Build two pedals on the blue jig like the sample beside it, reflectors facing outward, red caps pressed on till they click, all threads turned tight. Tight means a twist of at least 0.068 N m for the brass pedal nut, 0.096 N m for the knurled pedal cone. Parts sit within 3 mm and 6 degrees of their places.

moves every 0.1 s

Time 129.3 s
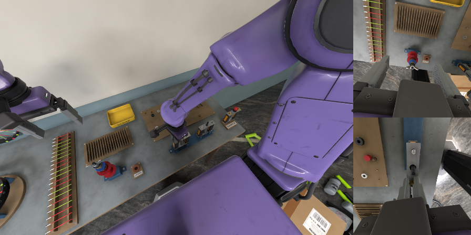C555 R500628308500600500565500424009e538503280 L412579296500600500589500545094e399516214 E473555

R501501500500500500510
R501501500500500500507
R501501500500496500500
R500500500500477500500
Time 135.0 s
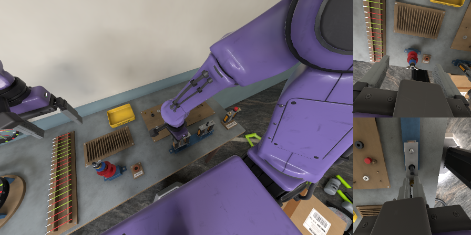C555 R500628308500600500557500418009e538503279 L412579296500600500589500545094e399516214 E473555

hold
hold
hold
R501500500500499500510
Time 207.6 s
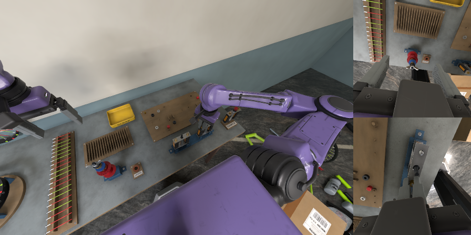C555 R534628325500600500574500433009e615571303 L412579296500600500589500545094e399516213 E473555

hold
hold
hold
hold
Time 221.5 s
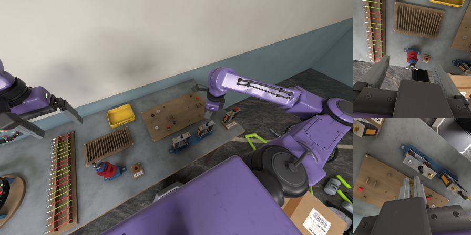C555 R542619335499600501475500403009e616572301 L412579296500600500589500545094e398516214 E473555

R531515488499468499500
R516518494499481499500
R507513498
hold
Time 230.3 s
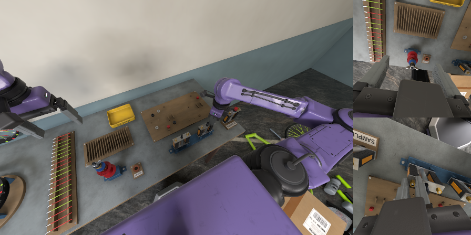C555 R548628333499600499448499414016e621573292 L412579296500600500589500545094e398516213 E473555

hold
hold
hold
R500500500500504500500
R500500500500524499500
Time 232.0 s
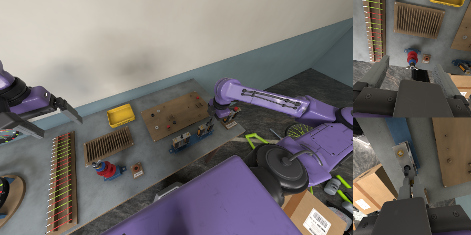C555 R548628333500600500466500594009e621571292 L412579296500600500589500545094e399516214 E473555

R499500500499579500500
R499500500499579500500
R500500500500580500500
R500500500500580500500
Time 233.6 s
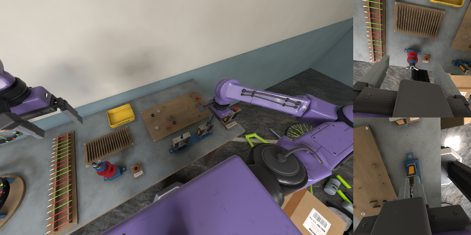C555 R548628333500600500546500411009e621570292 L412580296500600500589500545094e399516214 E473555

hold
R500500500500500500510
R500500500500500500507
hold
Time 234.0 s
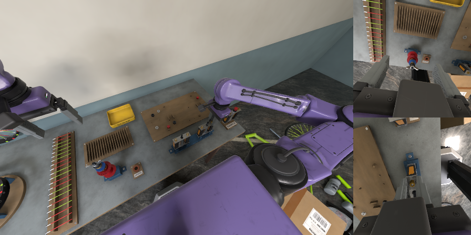C555 R548628333500600500546500411019e621570292 L412580296500600500589500545094e399516213 E473555

hold
R500500500500496500500
R500500500500476500500
R500500500500452500500
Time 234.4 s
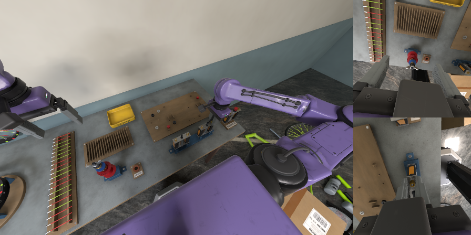C555 R548628333500600500551500414016e621570292 L412580296500600500589500545094e399516213 E473555

R500500500500434500500
R500500500500425500500
R500500500500422501500
R500500500500421501500
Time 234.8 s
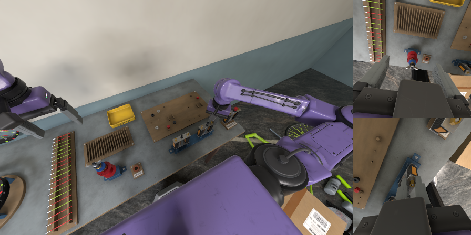C555 R548628333500600500596500473016e621570292 L412580296500600500589500545094e399516213 E473555

R500499500500421501500
R500500500500421500500
R500500500501421500500
R500500500501421500500
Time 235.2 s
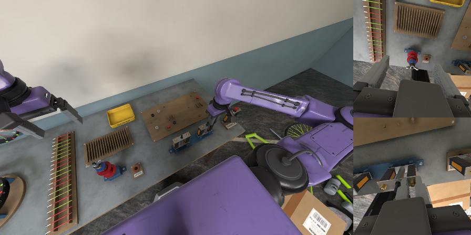C555 R548628333500600500583501556016e621571292 L412580296500600500589500545094e399516213 E473555

R500500500500420500500
R500500500500420500500e500498500 Le500501500
R500500500500420500500
R500500500500421501500
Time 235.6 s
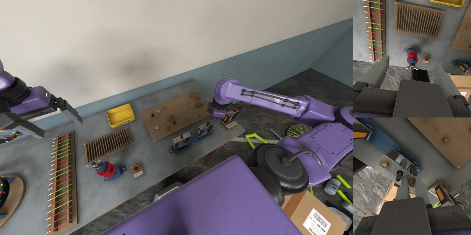C555 R548628333500600500510500600016e621571292 L412579296500600500589500545094e399516213 E473555

R500499500500421501500
R500500500500421501500
R500500500501421500500
R500500500501421500500
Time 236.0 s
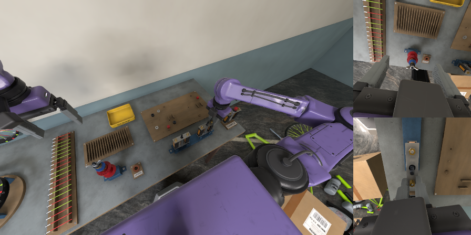C555 R548628333500600499430500572016e621572292 L412579296500600500589500545094e399516213 E473555

R500500500501420500500
R500500499500420501500
R500500499500420501500
R500500500500421501500
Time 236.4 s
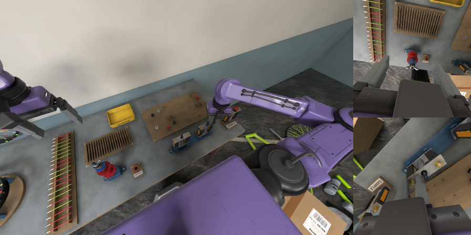C555 R548628333500600500400500492016e621572292 L412579296500600500589500545094e399516213 E473555

R500500500500421500500
R500500500500425500500
R500499500500445500500
R500500500500468500500
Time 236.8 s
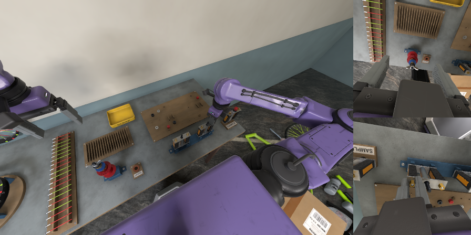C555 R548628333500600499437500423016e621573292 L412579296500600500589500545094e399516213 E473555

hold
R500500500
hold
hold
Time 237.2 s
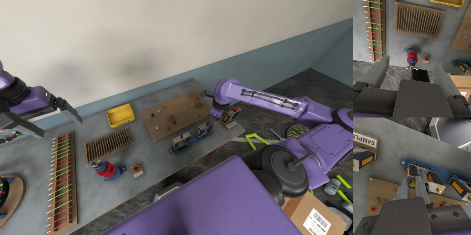C555 R548628333500600500446500416016e621573292 L412579296500600500589500545094e399516213 E473555

R500500500500500500484
hold
hold
hold
R500500500500504500500
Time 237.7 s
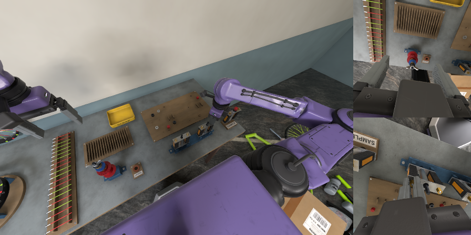C555 R548628333500600500446500416009e621573292 L412579296500600500589500545094e399516213 E473555

R500500500500524500500
R500500500500548500500e501496500
R500500500500566500500
R500500500500575500500
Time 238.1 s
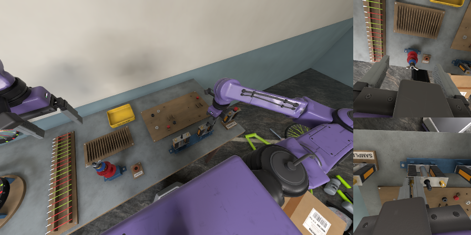C555 R548628333500600500424500435009e621573292 L412580296500600500589500545094e398516214 E473555

R500500500500577500500
R500500500500579500500
R500500500500579499500
R500500500500579499500
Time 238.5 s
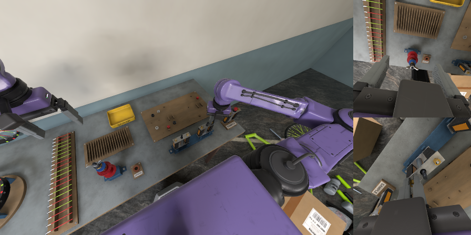C555 R548629333499600500403499525009e621573292 L412580296500600500589500545094e398516214 E473555

R500500500499579499500
R500500500500579500500
R500500500500579500500
R500500499500579500500
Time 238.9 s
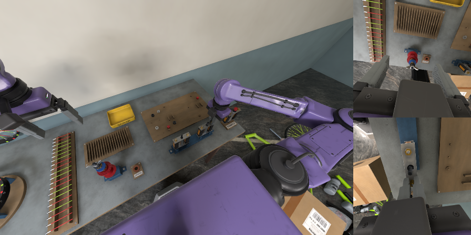C555 R548629333500600500447500585009e621573292 L412580296500600500589500545094e398516213 E473555

R500500500499579500500
R500500500499580500500
R499500500499580500500e499495501 Le500501500
R499500500499579499500
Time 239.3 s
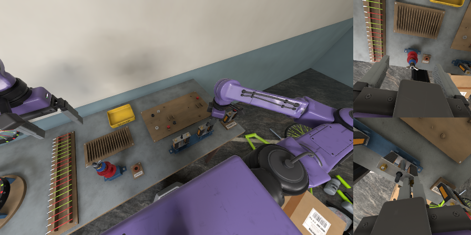C555 R548629333499600500531500595009e621572292 L412580296500600500589500545094e398516214 E473555

R500500500499579499500
R500500500500579500500
R500500500500579500500
R500500500500579500500
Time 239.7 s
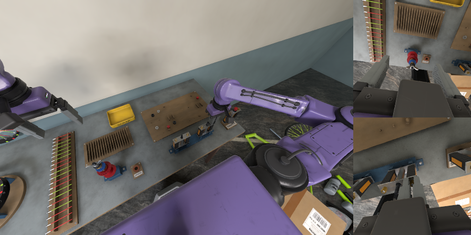C555 R548628333500600500596500527009e621571292 L412580296500600500589500545094e398516214 E473555

R500500500500579500500
R500500500500580500500
R500500500500580500500
R500500500500576500500
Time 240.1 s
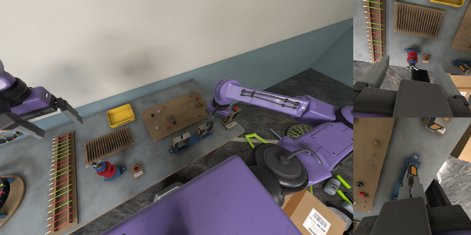C555 R548628333500600500588500453009e621571292 L412580296500600500589500545094e398516214 E473555

R500500500500555500500
hold
R500500500500513500500
hold
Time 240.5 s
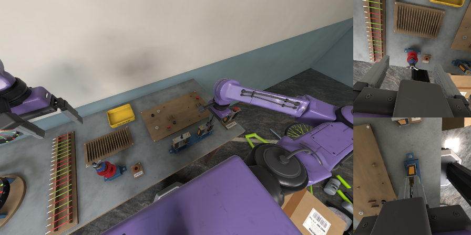C555 R548628333500600500549500413009e621570292 L412580296500600500589500545094e398516214 E473555

hold
hold
R500500500500500500510
R500500500500500500507
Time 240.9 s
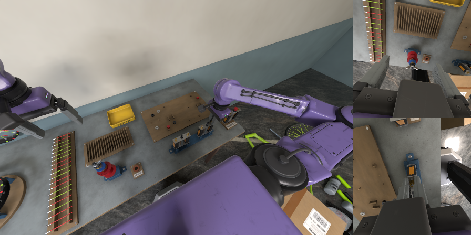C555 R548628333500600500547500412020e621570292 L412580296500600500589500545094e398516214 E473555

R500500500500496500500
R500500500500477500500
R500499500500454501500
R500500500500437501500e499499499
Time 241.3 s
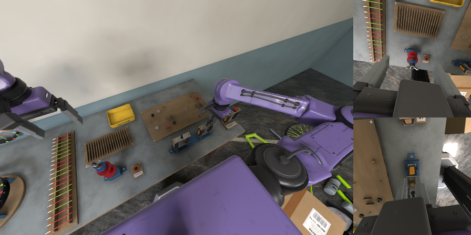C555 R548628333500600500557500418016e621571292 L412580296500600500589500545094e398516214 E473555

R500500500500429500500
R500500500500426500500
R500500500500424500500
R500500500500424500500
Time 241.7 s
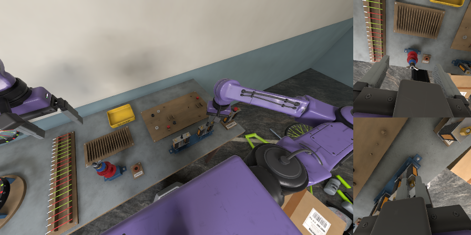C555 R548629333500600500600500491016e621571292 L412580296500600500589500545094e398516214 E473555

R500500500500424500500
R500500499500424500500
R500499500500423501500
R500500499500423501500
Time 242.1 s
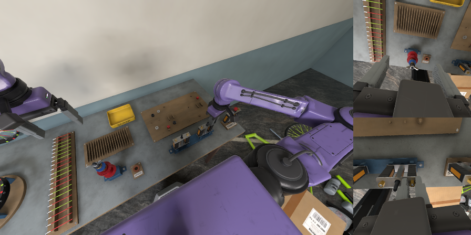C555 R548629333500600500580500560016e621572292 L412580296500600500589500545094e398516214 E473555

R500500500500424501500
R500500500500424500500
R500500500501424500500
R500500500501424500500e500498500 Le500501500
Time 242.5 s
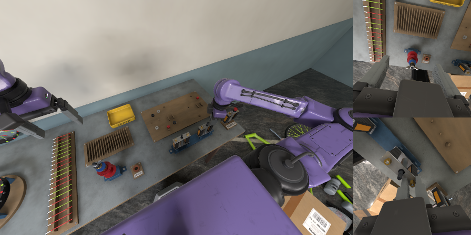C555 R548629333500600499498501600016e621572292 L412580296500600500589500545094e398516214 E473555

R500500500501424501500
R500500500500424500500
R500499500500424500500
R500500500500424500500
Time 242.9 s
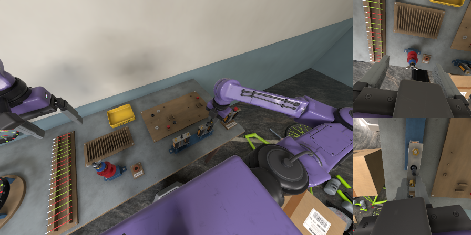C555 R548628333500600500424500566016e621572292 L412580296500600500589500545094e398516214 E473555

R500500500500428501500
R500500500500447501500
R500500500500469500500
hold
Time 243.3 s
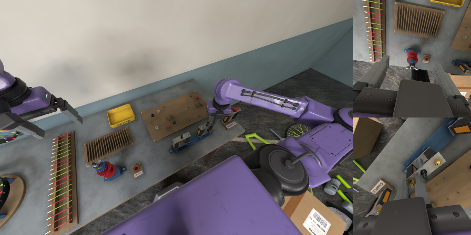C555 R548628333500600500400500507016e621572292 L412580296500600500589500545094e398516214 E473555

hold
hold
hold
R500499500500500500484
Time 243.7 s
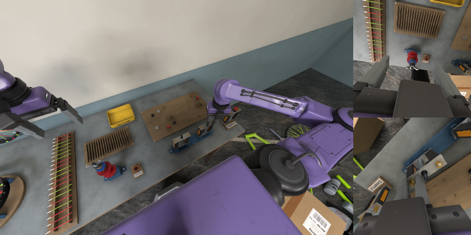C555 R548628333500600500400500503016e621573292 L412580296500600500589500545094e398516213 E473555

hold
hold
hold
R500500499500504500500
R500500499500524500500
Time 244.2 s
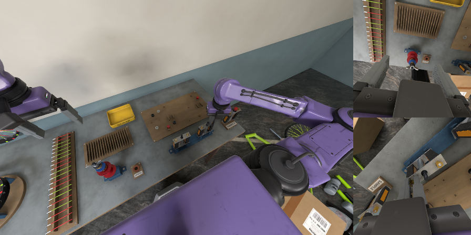C555 R548628333500600499400500504009e621573292 L412580296500600500589500545094e398516213 E473555

R500500499500548500500
R500500500500566500500
R500500500500574500500
R500500500500577500500
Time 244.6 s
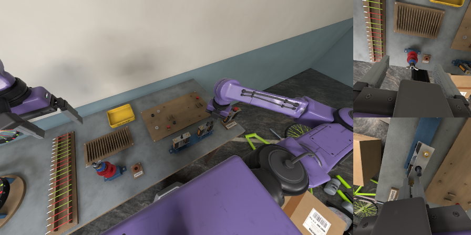C555 R548628333500600500420500560009e621572292 L412580296500600500589500545094e398516214 E473555

R499500500500579499500
R499500500500579499500
R499500500500577500500
R500500500500568500500
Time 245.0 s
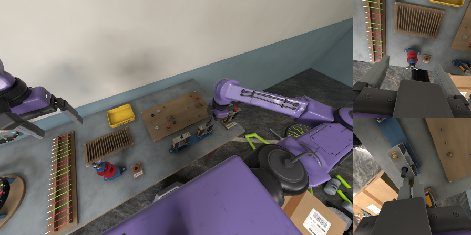C555 R548628333500600500482500598009e621572292 L412580296500600500589500545094e398516214 E473555

R500500500500557500500e500495500 Le500501500
R500500500499544500500
R500500500499534500500
R500500500500527500500
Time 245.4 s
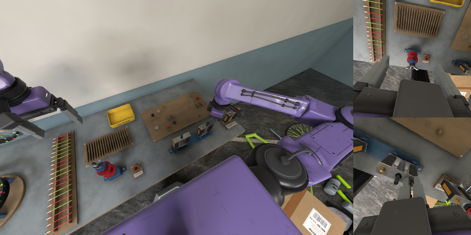C555 R548628333500600500546500589009e621571292 L412579296500600500589500545094e398516214 E473555

R500500500500523500500
R500500500500522500500
R500500500500522500500
R500500500500522500500
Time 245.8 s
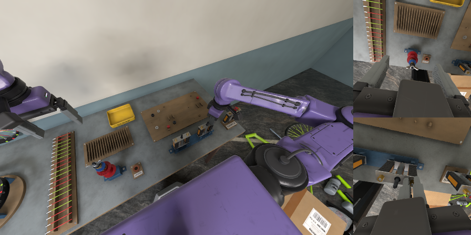C555 R548628333499600500567500574009e621571292 L412579296500600500589500545094e398516214 E473555

R500500500500523500500
R500500500499529500500
R500500500499536500500
R500500500499544500500
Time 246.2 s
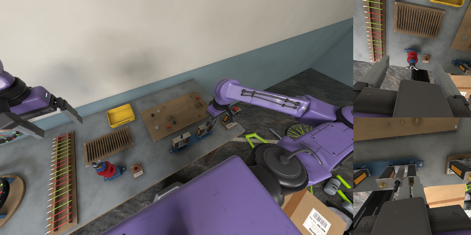C555 R548628333499600500584500555009e621570292 L412579296500600500589500545094e398516214 E473555

R500500500500550500500
R500500500500554500500
R500500500500552500500
R500500500500538500500
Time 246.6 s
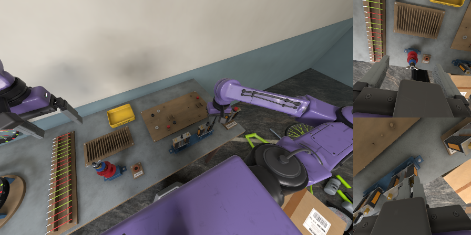C555 R548628333499600500600501504010e621570292 L412579296500600500589500545094e398516214 E473555

R500500500500522500500
hold
hold
hold
